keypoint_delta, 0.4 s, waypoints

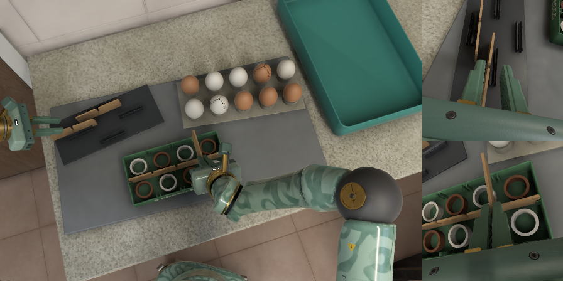R -24 926 267, -32 72 61, 94 17 29, 2. L -421 947 371, 72 64 28, 35 1 -94, 20. Base. Camera 1044, 0 94 33, 100 0 0

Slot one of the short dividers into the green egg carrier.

R482516492530499518522491516 L500501502497504499496505499 B500500500
